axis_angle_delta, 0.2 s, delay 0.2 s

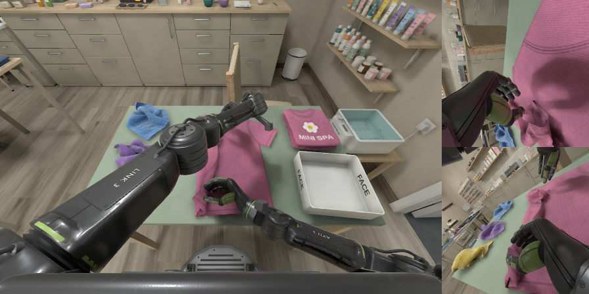R 319 42 53, 1 97 -25, 100 -1 -1, 25, tips 15 29 124, 21 68 125, 4 69 125, -12 68 122, -28 68 110. L 632 -24 60, 1 64 -77, -95 24 18, 22, tips 16 -30 124, 22 -68 125, 4 -66 125, -13 -69 122, -27 -69 109. Base. Head 0 52. Camera 98 -2 580, 62 0 -79, 0 -100 0

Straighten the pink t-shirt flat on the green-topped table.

right position: 0.0 -0.9 0.0; gripper: 4.2; thumb: 0.0 -1.1 0.0; index: 0.0 0.7 0.0; middle: 0.0 0.7 0.0; ring: 0.0 0.8 0.0; little: 0.0 0.9 0.0
left position: 0.0 0.0 0.0; gripper: 4.2; thumb: -0.1 1.2 0.1; index: -0.1 -0.6 0.0; middle: 0.0 -0.9 0.1; ring: 0.0 -0.7 0.0; little: 0.0 -0.9 0.0
base: 0.0 0.0 0.0
